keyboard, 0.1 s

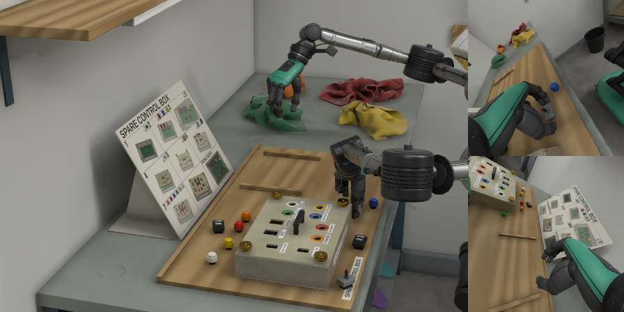R 131 713 2038, 1 100 1, -77 1 -63, 37, tips 15 21 124, 23 72 125, 6 73 125, -10 40 66, -21 39 60. L 285 864 1730, 1 100 0, -23 0 -97, 43, tips 15 -17 124, 23 -76 125, 6 -76 125, -10 -40 66, -21 -39 60. Base. Camera 898, -1 38 92, 100 2 0

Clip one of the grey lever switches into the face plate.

L> x5 thumb 0 -4 0 index 0 3 0 middle 0 3 0
